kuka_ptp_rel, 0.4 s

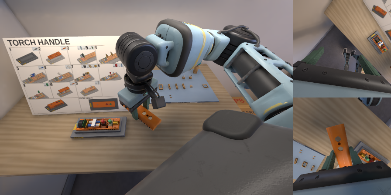R joints 128 42 -83 126 97 -96 -109, 412 -151 93, 0 0 -100, -23 97 0, 43. L joints 156 54 -91 103 114 -109 53, 469 289 265, 0 0 -100, 0 -100 0, 110. Torso joints 272. Base. Head -34 48. Camera 219 -44 410, 55 -38 -74, -56 -83 0

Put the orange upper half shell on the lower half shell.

R: PTP_REL {A1 -0.56, A2 -16.92, A3 0.39, A4 -17.20, A5 -2.40, A6 -1.23, A7 -27.43}
R: GRIP(34.2)
